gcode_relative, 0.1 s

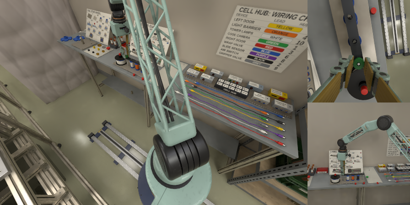R 763 -468 115, 0 0 -100, 31 95 0, 27. Base. Camera 25 148 612, 37 -51 -77, -81 -59 0

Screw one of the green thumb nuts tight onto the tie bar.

G91 G1 X0.0 Y0.0 Z0.0 A0.0 B0.0 C0.0 S38.8
